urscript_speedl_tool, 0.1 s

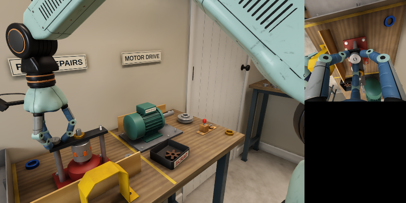R -270 241 417, 0 100 -1, 3 1 100, 30, tips 0 -24 146, 21 10 146, -19 13 146. Base. Camera 390, -1 31 95, 100 2 0

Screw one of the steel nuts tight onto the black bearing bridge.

speedl(in_tool([0.000, 0.000, 0.000, 0.00, 0.00, 0.00]), a=5)
rq_move(193)
set_thumb([0.000, -0.009, 0.005])
set_index([0.000, 0.000, 0.000])
set_middle([0.000, 0.000, 0.000])
set_base([0.000, 0.000, 0.00])
